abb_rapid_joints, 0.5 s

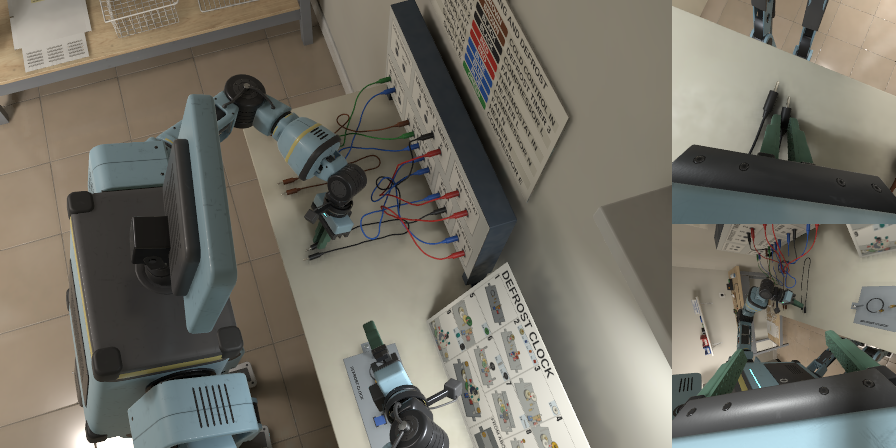R joints -17 109 53 110 -23 65 -165, 407 -232 388, 2 84 -55, 23 -54 -81, 110. L joints 90 42 -89 100 100 -83 -114, 391 165 17, -41 -20 -89, -20 97 -12, 11. Torso joints 457. Base. Camera 257 -527 1623, 10 41 -91, 96 -29 -2
T_ROB_R: MoveAbsJ [-16.5,109.2,53.2,110.3,-22.7,65.3,-165.1], vmax, fine, tool0;
T_ROB_R: g_MoveTo 110.0;
T_ROB_L: MoveAbsJ [90.2,41.8,-89.1,99.9,100.0,-83.4,-114.2], vmax, fine, tool0;
T_ROB_L: g_MoveTo 11.3;
Set_torso [456.7];
Set_base [0.0,0.0,0.0];

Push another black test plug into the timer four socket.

T_ROB_R: MoveAbsJ [-16.5,109.2,53.2,110.3,-22.7,65.2,-165.1], vmax, fine, tool0;
T_ROB_L: MoveAbsJ [93.8,45.6,-87.5,102.6,103.8,-82.8,-105.6], vmax, fine, tool0;
T_ROB_L: g_MoveTo 0.0;
